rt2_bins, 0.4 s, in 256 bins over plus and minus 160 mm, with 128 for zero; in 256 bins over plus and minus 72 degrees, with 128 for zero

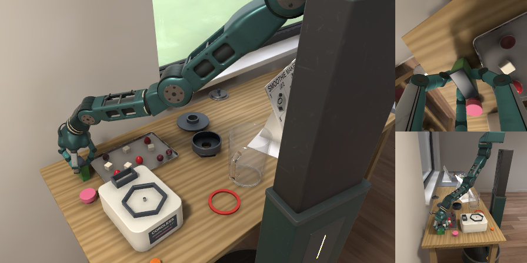R 411 495 54, 4 13 -99, -71 -69 -11, 31, tips 0 -22 151, 24 14 153, -19 11 151. Base. Camera -451 487 742, 72 -36 -59, -46 -89 -2

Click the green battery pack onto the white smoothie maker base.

0 127 128 129 128 128 128 227 128 128 128 128 128 128 127 129 129 128 128 128
